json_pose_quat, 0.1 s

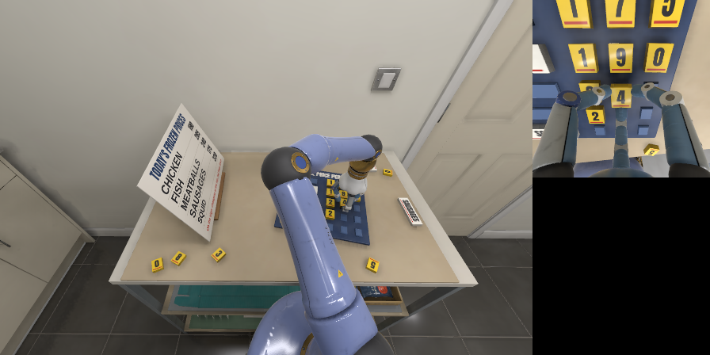R 521 -129 48, 1 0 -100, -67 -74 0, 31, tips 0 -24 146, 21 12 146, -19 11 146. Base. Camera 21 152 681, 70 1 -71, 1 -100 0
{"arm": {"position": [0.521, -0.129, 0.048], "rotation": [0.001, -0.932, 0.362, -0.003], "gripper": 0.031, "thumb": [0.000, -0.024, 0.146], "index": [0.021, 0.012, 0.146], "middle": [-0.019, 0.011, 0.146]}, "base": [0.000, 0.000, 0.000]}

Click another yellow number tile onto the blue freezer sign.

{"arm": {"position": [0.521, -0.129, 0.040], "rotation": [0.001, -0.933, 0.360, -0.005], "gripper": 0.016, "thumb": [0.000, -0.016, 0.143], "index": [0.012, 0.006, 0.142], "middle": [-0.011, 0.006, 0.142]}}
